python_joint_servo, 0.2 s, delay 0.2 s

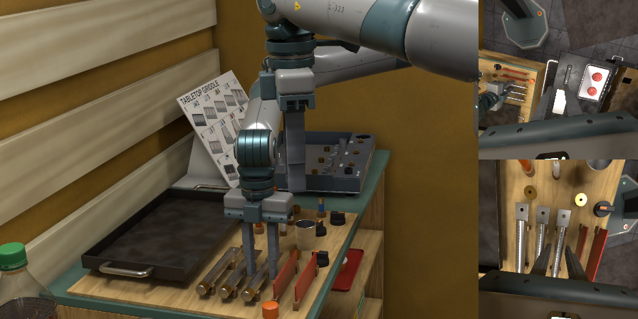R joints 80 11 -100 88 -99 78 -168, 587 29 898, 0 0 -100, -92 38 0, 36. L joints 112 56 -96 110 106 -98 54, 542 330 1198, 0 0 -100, 0 100 0, 28. Torso joints 795. Base. Camera 629 1234 1528, -1 -95 -31, -100 3 -6
right.servo_j([1.405, 0.191, -1.745, 1.544, -1.734, 1.363, -2.936])
right.gripper.move(0.036)
left.servo_j([1.958, 0.984, -1.673, 1.922, 1.841, -1.705, 0.945])
left.gripper.move(0.028)
torso.move(0.795)
base.move(0.000, 0.000, 0.000)

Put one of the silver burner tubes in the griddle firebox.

right.servo_j([1.406, 0.190, -1.748, 1.547, -1.738, 1.363, -2.936])
right.gripper.move(0.000)
base.move(0.000, 0.000, 0.001)
